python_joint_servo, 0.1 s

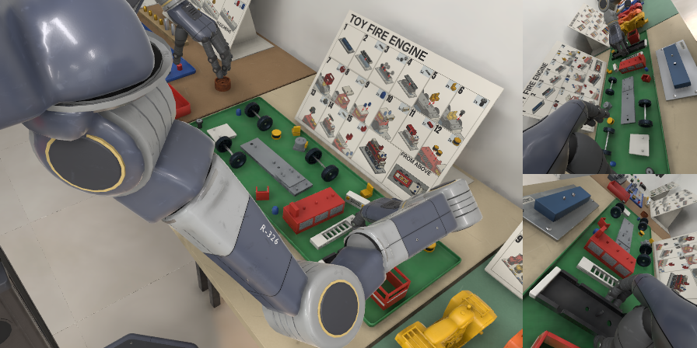R joints 42 44 -60 51 75 -78 -91, 512 -223 21, 0 -1 -100, 8 100 -1, 46, tips 15 17 124, 24 78 125, 6 79 125, -10 41 57, -21 41 52. L joints 37 29 -9 94 47 -115 -68, 439 291 195, 0 0 -100, -47 88 0, 96, tips 15 12 123, 21 -106 124, 4 -106 125, -13 -107 122, -28 -104 102. Torso joints 692. Base. Camera -5 -564 748, 43 59 -68, 81 -58 1
right.servo_j([0.732, 0.767, -1.054, 0.896, 1.312, -1.354, -1.593])
right.gripper.move(0.046)
right.move_thumb(0.015, 0.017, 0.124)
right.move_index(0.024, 0.078, 0.125)
right.move_middle(0.006, 0.079, 0.125)
right.move_ring(-0.010, 0.041, 0.057)
right.move_little(-0.021, 0.041, 0.052)
left.servo_j([0.650, 0.512, -0.149, 1.647, 0.817, -2.013, -1.181])
left.gripper.move(0.096)
left.move_thumb(0.015, 0.012, 0.123)
left.move_index(0.021, -0.106, 0.124)
left.move_middle(0.004, -0.106, 0.125)
left.move_ring(-0.013, -0.107, 0.122)
left.move_little(-0.028, -0.104, 0.102)
torso.move(0.692)
base.move(0.000, 0.000, 0.000)

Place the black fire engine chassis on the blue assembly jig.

right.servo_j([0.739, 0.769, -1.054, 0.913, 1.309, -1.365, -1.580])
right.gripper.move(0.032)
right.move_thumb(0.017, 0.043, 0.118)
right.move_index(0.023, 0.065, 0.123)
right.move_middle(0.006, 0.065, 0.122)
right.move_little(-0.021, 0.041, 0.051)
